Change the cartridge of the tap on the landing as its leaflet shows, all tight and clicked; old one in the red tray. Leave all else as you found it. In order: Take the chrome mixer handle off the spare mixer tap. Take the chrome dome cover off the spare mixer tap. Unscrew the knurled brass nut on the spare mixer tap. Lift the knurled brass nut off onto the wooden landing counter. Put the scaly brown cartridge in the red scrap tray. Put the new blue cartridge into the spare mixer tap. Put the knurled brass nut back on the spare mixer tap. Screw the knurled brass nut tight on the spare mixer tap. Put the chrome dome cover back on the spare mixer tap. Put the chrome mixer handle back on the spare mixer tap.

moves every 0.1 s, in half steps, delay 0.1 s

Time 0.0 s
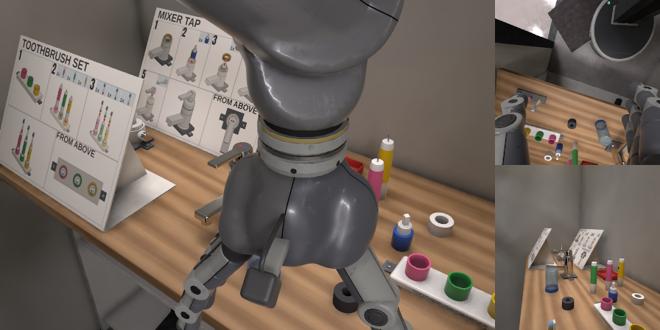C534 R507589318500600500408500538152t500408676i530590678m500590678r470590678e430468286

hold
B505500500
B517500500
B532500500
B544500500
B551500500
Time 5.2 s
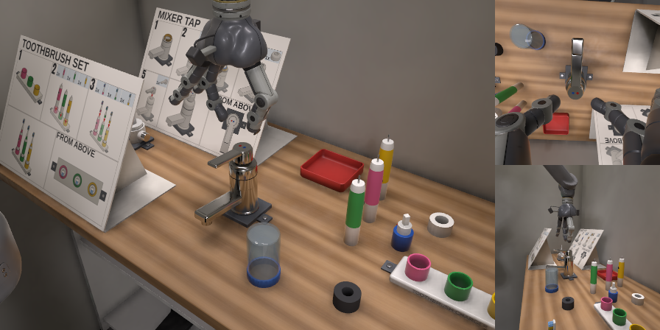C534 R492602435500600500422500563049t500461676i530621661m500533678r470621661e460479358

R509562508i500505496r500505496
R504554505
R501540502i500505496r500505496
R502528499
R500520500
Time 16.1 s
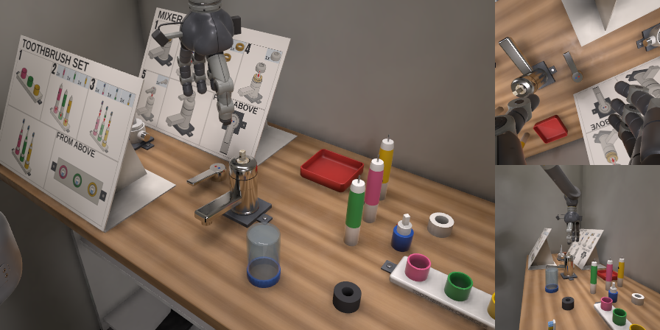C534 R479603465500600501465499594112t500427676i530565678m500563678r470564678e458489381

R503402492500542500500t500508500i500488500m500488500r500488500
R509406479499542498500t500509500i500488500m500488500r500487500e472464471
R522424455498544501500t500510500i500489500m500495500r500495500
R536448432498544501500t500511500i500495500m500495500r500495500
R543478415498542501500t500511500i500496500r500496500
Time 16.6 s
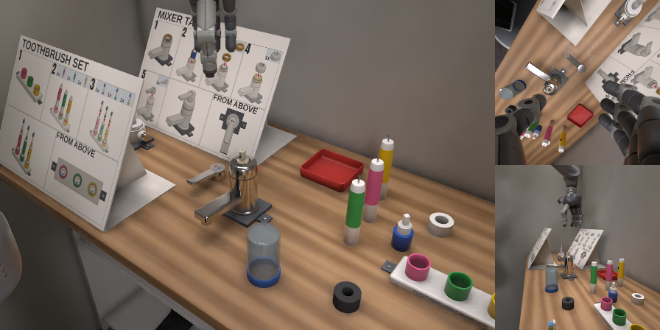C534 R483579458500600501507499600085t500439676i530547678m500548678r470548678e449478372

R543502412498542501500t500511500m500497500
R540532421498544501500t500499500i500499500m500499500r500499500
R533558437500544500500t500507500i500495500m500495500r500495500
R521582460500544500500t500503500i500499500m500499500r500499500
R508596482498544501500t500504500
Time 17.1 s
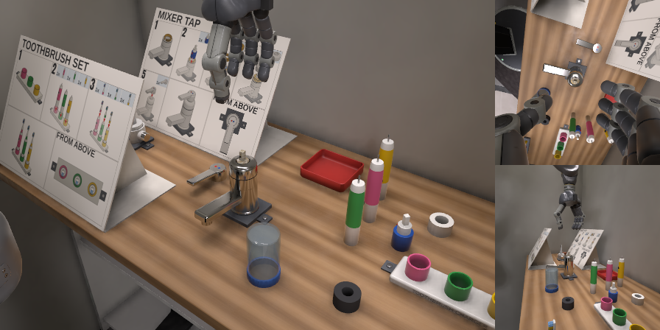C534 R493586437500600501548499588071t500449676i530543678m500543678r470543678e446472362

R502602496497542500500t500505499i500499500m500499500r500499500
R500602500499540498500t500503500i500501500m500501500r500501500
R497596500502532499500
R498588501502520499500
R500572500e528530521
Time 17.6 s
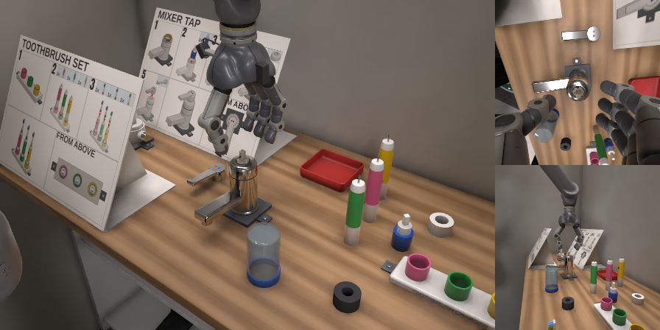C534 R494613436499600500576501565067t500453676i530544678m500544678r470544678e454480371

R500552500
R500534500502500499500
R498522501
R498512501
Rt500504500i500496500m500496500r500496500
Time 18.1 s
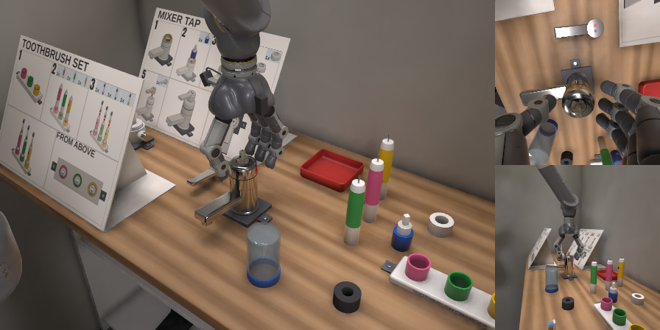C534 R494625436500600500577500564067t500454676i530544678m500544678r470544678e459486375

Rt500512500i500488500m500488500r500488500
Rt500512500i500488500m500488500r500488500
Rt500513500i500488500m500488500r500488500
Rt500502499i500501500m500499500r500501500
Rt500513496i500497499m500493498r500497499
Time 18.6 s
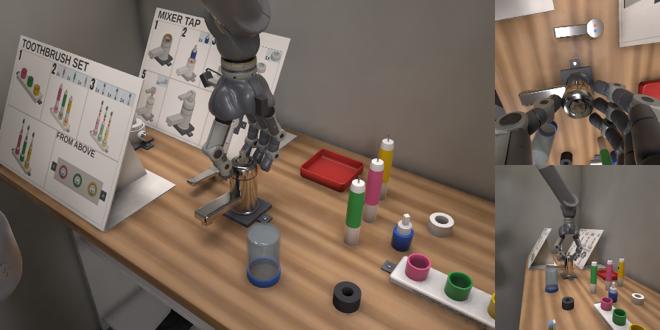C534 R494625436500600500577500564050t500463677i530531678m500537679r470531678e459486375

Rt500524491i500492497m500486496r500492497
Rt500530489i500487496m500481495r500487496
Rt500526490r500491497
R501498502t500528490i500491498m500473494r500491498
R500498500t500528490i500494499m500472493r500490498
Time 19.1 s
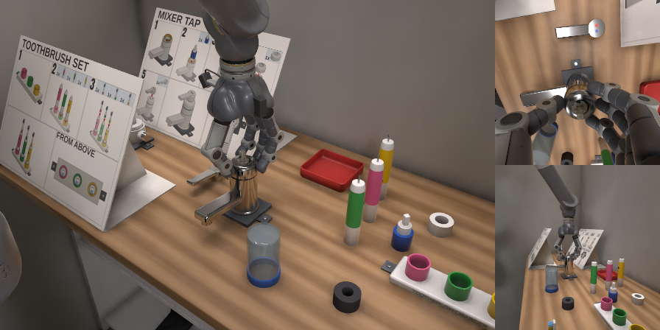C534 R493625436500600500577500564048t500468675i530523675m500539678r470525675e459486375

hold
Rr500491498
hold
hold
R500496500
R500492500
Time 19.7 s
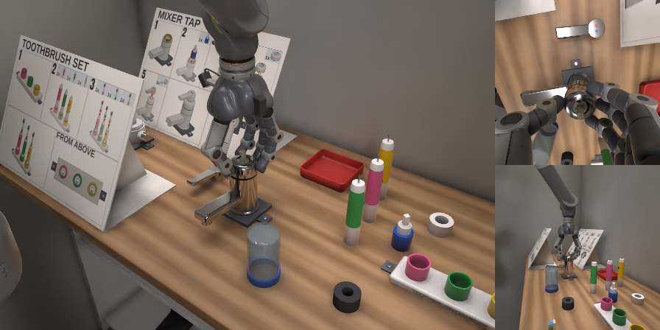C534 R493625436500600500577500564048t500468675i530522675m500539678r470524676e459486375

R500488500
R500484500
R500476500
R500466500
R500458500
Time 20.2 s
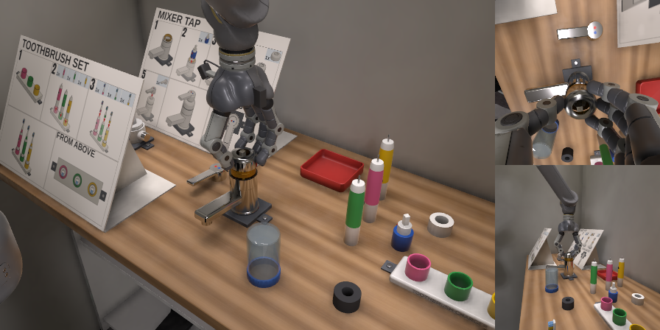C534 R493620436500600500577500564048t500468675i530522675m500540678r470524676e457484374

R500456500
R502462499
R500472500
R500484500
R500496500
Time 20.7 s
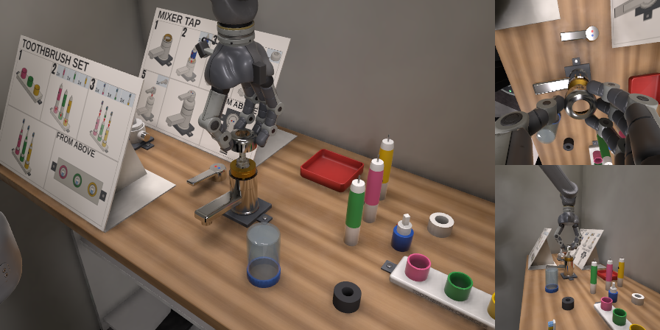C534 R493610436500600500577500564048t500468675i530522675m500540678r470524676e453479370

hold
hold
R528492502500528500500t500525492m500476495
R558486503500556500500t500519495i500498500m500479496r500494498
R579492503500574500500t500514497i500500501m500482497r500497499
R589504505500584500500t500512497i500501500m500483496r500498499
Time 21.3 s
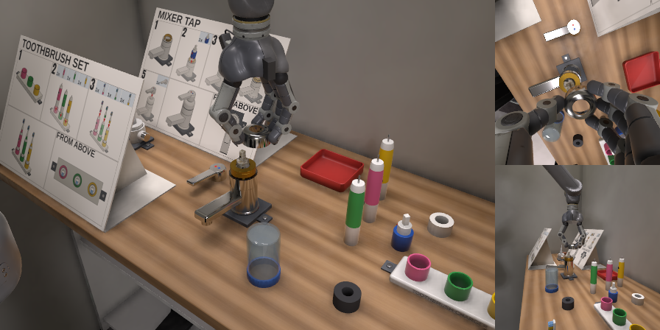C534 R502608436500600500592500540048t500468675i530523676m500540679r470525676e454481371

R583528505500588500500t500510498i500502500m500484497r500499499e536544530
R572552504500590500500t500508498i500502500m500485497r500499500e537550534
R547576502502590499500t500507499e527550540
R520590501500588497500i500502500m500486497r500500501e515546542
R504596499500588497500t500506499i500502501m500485497
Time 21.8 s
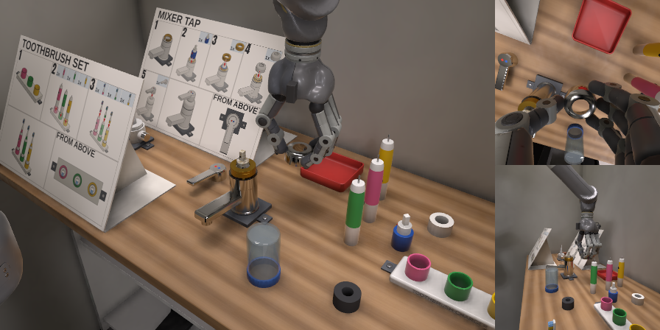C534 R520622437499600500590501456049t500467676i530525676m500540679r470525677e463493381

R502594499500586497500i500502501m500485497r500501500
R500584500500566497500
R498568501500542497500
R497550500502522499500
R499536498
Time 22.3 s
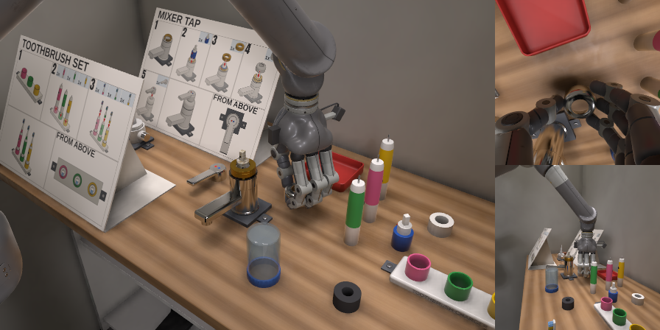C534 R520644437500600499548500412050t500466676i530527677m500539679r470526677e465506392

R500524500t500506498i500501500r500501500
R497516500
R497508500
hold
R500500500
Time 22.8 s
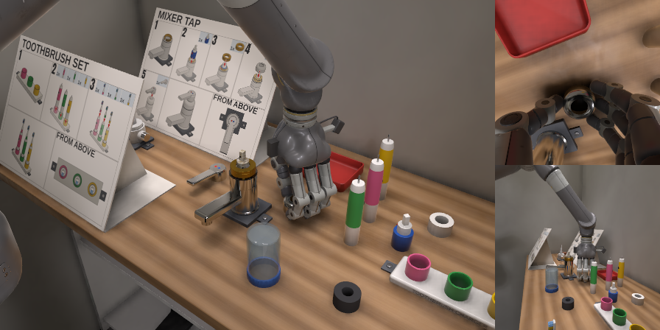C534 R520649437500600500547500412050t500465676i530528677m500538678r470527677e466510393

hold
Rt500506499m500491498
Rt500502500m500497500
Rt500499500i500501500m500501500r500501500
Rt500498500i500502500m500502500r500502500
Rt500497500i500504500m500503500r500504500
Rt500496500i500505500m500504500r500505500
Rt500488500i500515501m500511500r500516501
Ri500514501m500508500r500515501
Ri500511501m500503500
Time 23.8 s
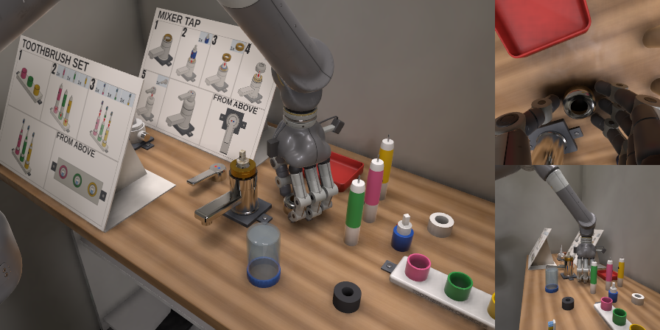C534 R520649437500600500548500412067t500457676i530538678m500547679r470538678e466510393

Ri500505500m500498499r500505500
hold
hold
R500466500500502500500t500505500i500495500m500495500r500495500
R500430500500508500500
R500404500500534500500t500505500m500495500
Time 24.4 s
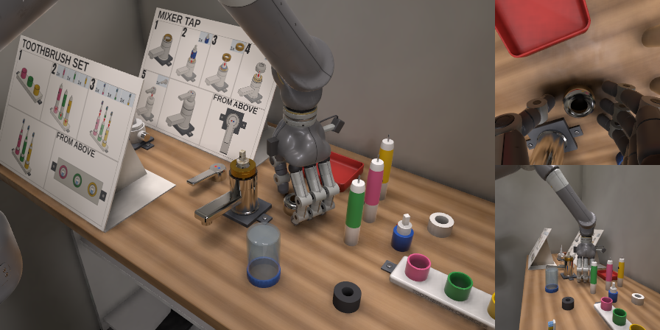C534 R520647437500600500547500412070t500452676i530545678m500546678r470545678e465508393

R499396498500562500500t500504499m500498500e457444490
R493394501498574501500t500511498i500494499m500494499r500495499e450444491
R482396500498574501500t500501500i500499500m500499500r500499500e442446494
R455410499498574501500e432444495
R428430499498574501500r500502501e424444494
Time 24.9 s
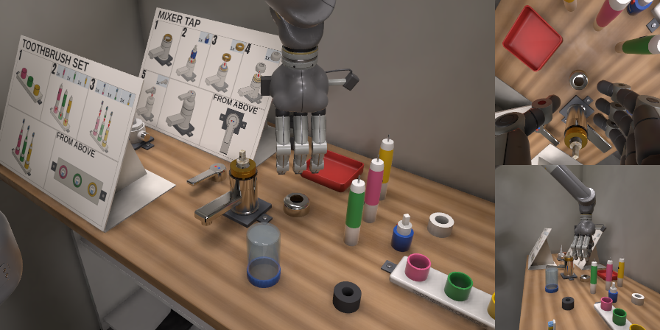C534 R519619437500600501495501400054t500461675i530538678m500539677r470539677e453492390

R408458497498576501500e418452497
R402488497498572501500e425464501
R424532497498556501500e455490515
R459566498497538500500e486516530
R484572500498518501500
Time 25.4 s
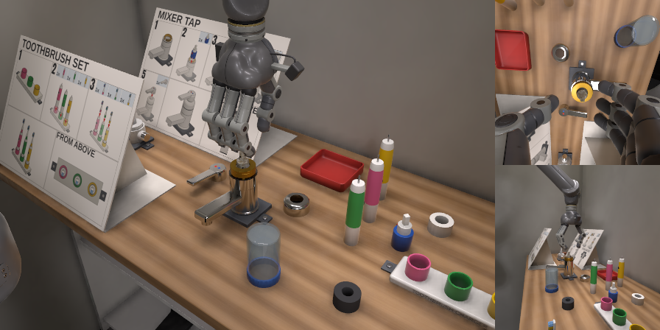C534 R496611436501600501435501424059t500458676i530540678m500540678r470541678e434481390

R496558498498504501500
R499540498500500500500
R498526501t500504500i500496500m500496500r500495500
R500514500t500512500i500488500m500488500r500488500
Rt500512500i500488500r500488500
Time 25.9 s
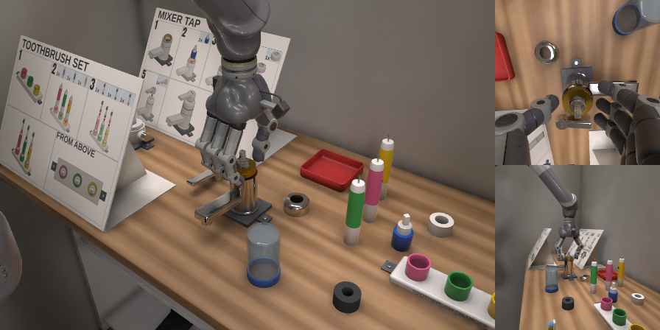C534 R494626436500600500429500430058t500458676i530539678m500540678r470540678e436487396

Rt500512500i500488500m500488500r500488500
Rt500505498i500500499m500498499r500499499
Rt500516494i500496497m500492497r500496497
Rt500527489i500491496m500485495r500491496
Rt500529488i500489496m500483495r500489496
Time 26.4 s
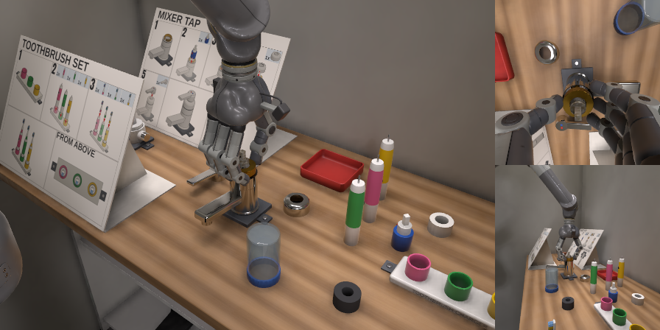C534 R494626436500600500429500430044t500467676i530527677m500534678r470527677e437488396

Rt500530489i500490498m500478495r500489498
R499498498i500493499m500475494
R500498500
R500498500m500473493
hold
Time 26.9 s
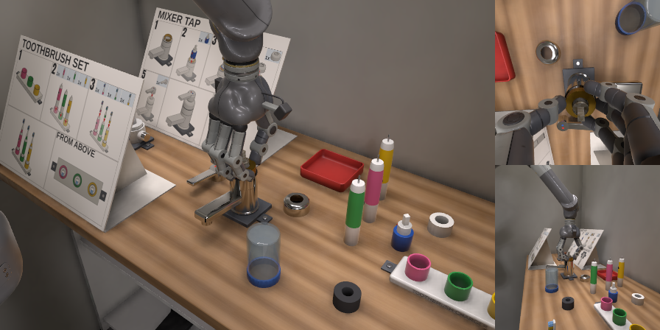C534 R495626437500600500429500430042t500471675i530518675m500537678r470518675e437488396

Rr500495498
hold
R500498500502494499500
R497498500502456499500
R496498501500414500500
R496498501500396500500
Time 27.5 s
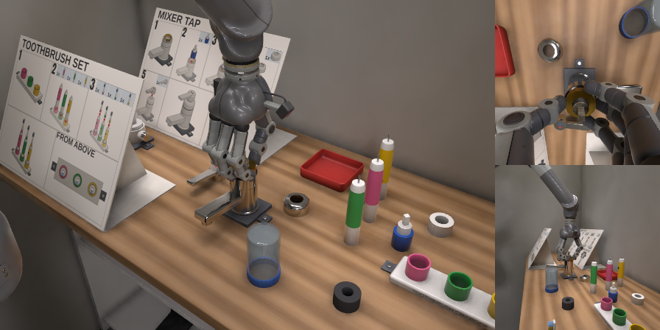C534 R495626437500600500440500420042t500471675i530518675m500537678r470517675e438488395

R494498500502394499500e529490467
R494498500503392500500
R494498500501394502500
R495498497501394502500
R495498497503394500500
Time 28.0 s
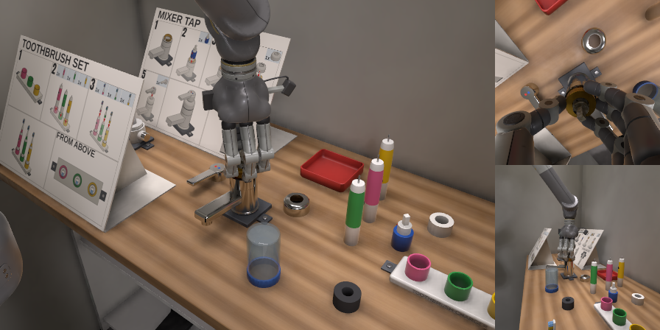C534 R494626437500600499536499407042t500471675i530518675m500537678r470517675e446486388

R496498495503394500500e532496467
R496498495501396502500
R498498494501394502500
R499498496501394502500
R500498494501394502500
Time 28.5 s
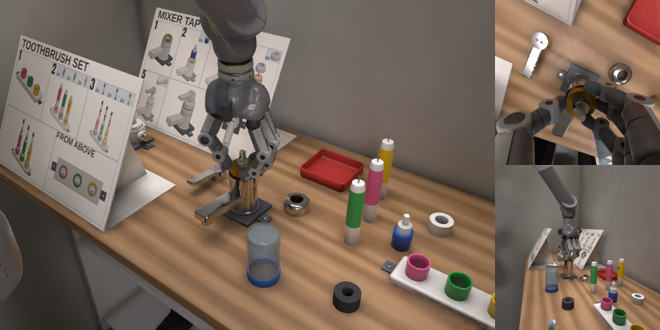C534 R493626436501600500598499482042t500472675i530518675m500537679r470518675e453485381

R500498494500394503500e535506467
R502498496498394501500
R502498496498396501500t500525490i500494498m500471492r500494498
R503498497500396503500
R504498499500394503500
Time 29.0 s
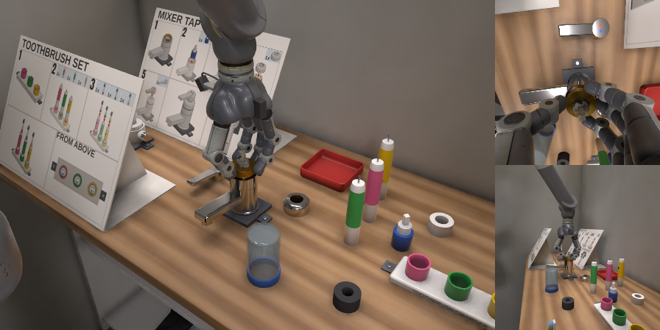C534 R493626435501600500567499575042t500472675i530518675m500537679r470518675e461487373

R504498499498394501500e532516473
R504498499498394501500
R503498500500394500500
R504498502500394500500
R503498503497396500500
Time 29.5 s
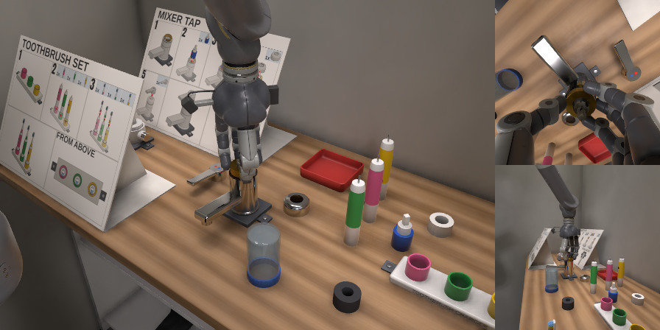C534 R495626435500600501471499596042t500472675i530518675m500537679r470518675e469490366

R503498503497398500500
R503498503499400498500e524518482
R501498504500400500500
R500498503500400500500
R498498504499398498500
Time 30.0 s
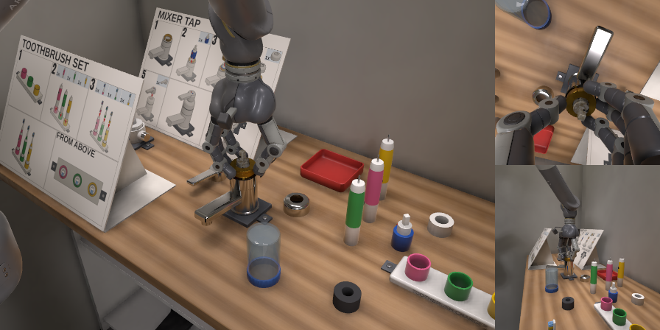C534 R495626436499600500404499529042t500472675i530518675m500537679r470518675e476496361

R498498504500398497500
R497498503502398499500e518518484
R495498504500398500500e536540469
R494500502499396498500e553564454
R496498501502424499500e543556461
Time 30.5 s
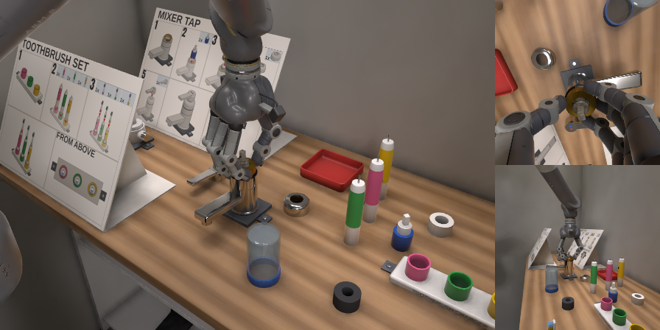C534 R495626437499600500423499436042t500471675i530517675m500537679r470517675e482502356

R497498500502468499500
R499498498502492499500
R500498500
hold
hold
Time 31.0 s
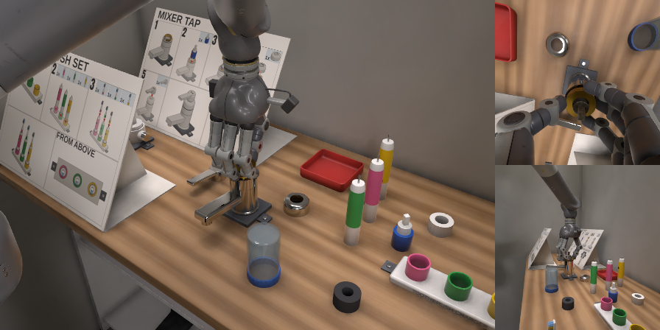C534 R495626437500600500450499413042t500472675i530517675m500537679r470517675e488510351

hold
hold
R500496500
hold
Rt500525491m500471491
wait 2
Rt500518494i500496498m500479495r500496498
Rt500505498i500499499m500494499r500499499
Rt500499500i500501500m500501500r500501500
Rt500498500i500502500m500502500r500502500
Rt500497500i500503500m500503500r500503500
Rt500496500i500505501m500503500r500505501
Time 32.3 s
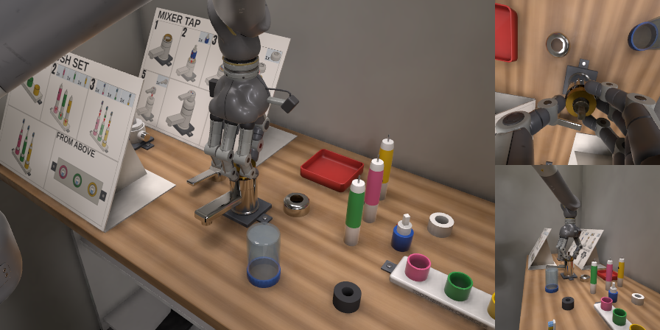C534 R495626437500600500450500414047t500469676i530520675m500540679r470520675e488509351

Rt500491500i500518502m500508500r500517502
R499500498i500521502m500505499r500521502
Ri500515501m500501499r500514501
Ri500505501m500496500r500505501
R499500498i500500501m500494500
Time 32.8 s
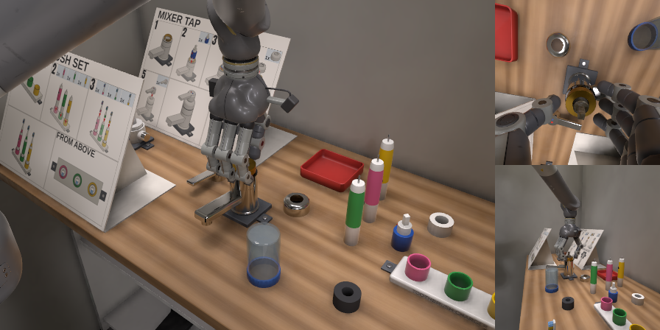C534 R495626437500600500450500414061t500461676i530540677m500545678r470539677e488509351

R496500495t500499500m500495500r500499501
R495500491500510500500i500499500
R495500494500550500500m500498500e471460522
R497500497500588500500e444430551
R500498503500602500500e442436552
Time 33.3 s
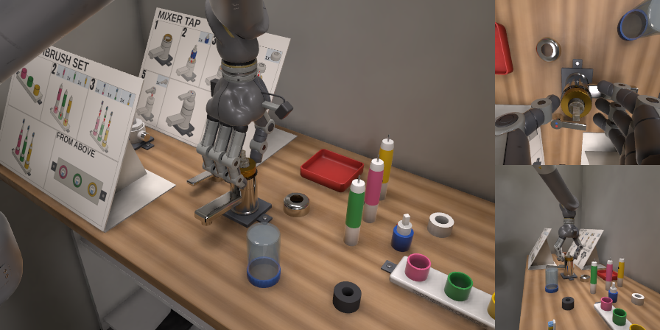C534 R494626436500600500429500430056t500460676i530539678m500539678r470539678e485505352

R501496502500602500500
R503498500500600500500
R502500499500600500500
R498500501500600500500
R498498501500602500500
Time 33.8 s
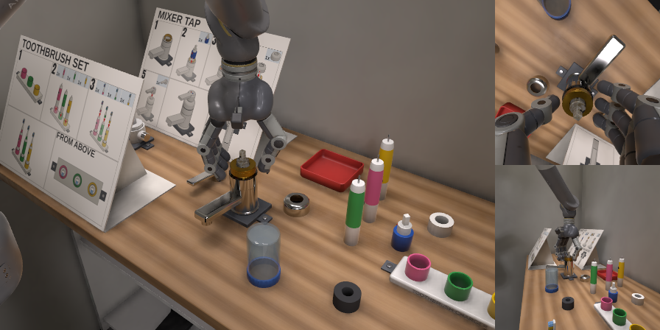C534 R494626436500600500402500520056t500460676i530539678m500539678r470539678e475495362

R500498500500604500500
R500500500500604500500
R500500500500604500500e483490517
R500500500500604500500
R502500499500606500500
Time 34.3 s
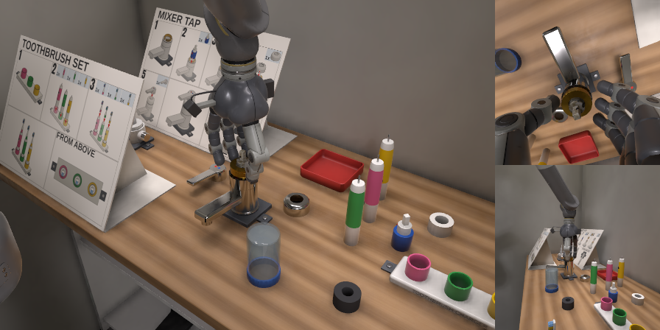C534 R494626436500600500464500593056t500460676i530539678m500539678r470539678e469491367

R500498500500606500500
R500498500500606500500
R500500500500604500500
R500500500500604500500
R500500500500606500500e477492520
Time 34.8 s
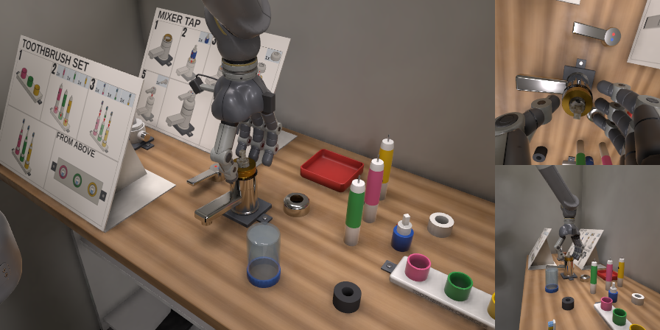C534 R494626436500600500561500579056t500460676i530539678m500539678r470539678e461487374

R500500500500606500500
R500500497500606500500
R500498500502604499500
R500500500502604499500
R499500498500606500500
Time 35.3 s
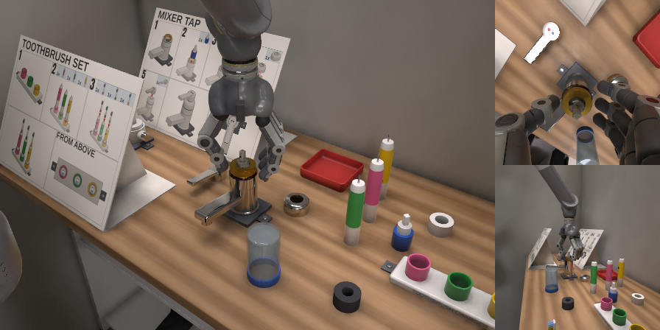C534 R494626436500600500599500489056t500460676i530539678m500539678r470539678e454486380

R499500498500606500500e474500522
R500500500500604500500
R500500500500604500500
R498498501500606500500
R498500501499606498500
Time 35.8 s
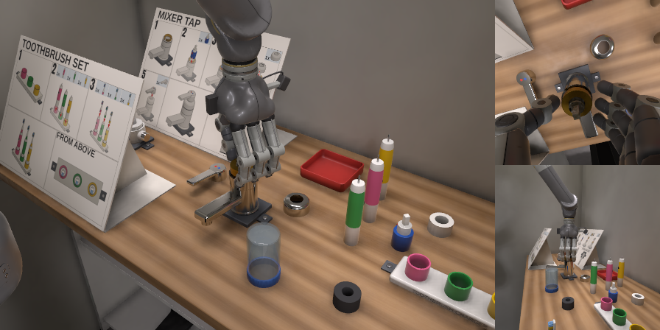C534 R494626436500600501542501409056t500460676i530539678m500539678r470539678e446485387

R499500498499604498500e473504526
R500500500500604500500
R502500499500606500500
R500500500500602500500t500502500i500498500m500497500r500497500
R498500501500568500500t500510500i500489500m500489500r500489500
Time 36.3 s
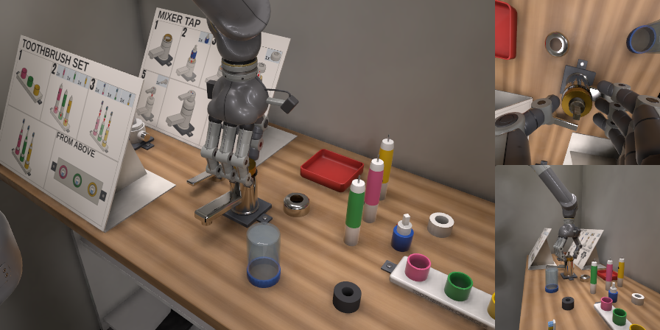C534 R494626436500600500444500417055t500460676i530539678m500538678r470539678e438487394

R499500498500526500500t500511500i500488500m500488500r500488500
Rt500512500i500488500m500489500r500489500
Rt500499500i500495500m500500499r500494500
Rt500503499i500501500m500497499r500499500
Rt500508497i500499499m500493498r500498499
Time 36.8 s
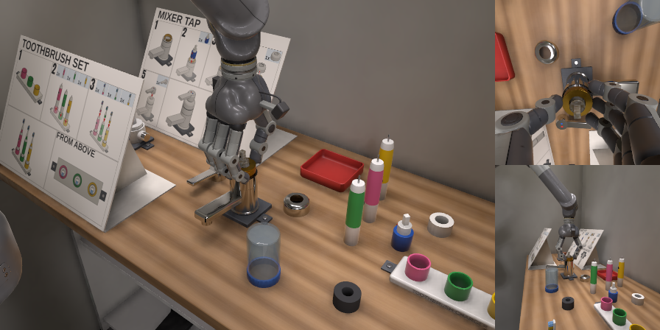C534 R494625436500600500428500430045t500464677i530526678m500533679r470525678e435487397

Rt500515496i500496498m500491498r500496498
R500500500t500517496i500494499m500489498r500495498
R501500502t500516496i500496499
R503500503m500488497
Rm500486497
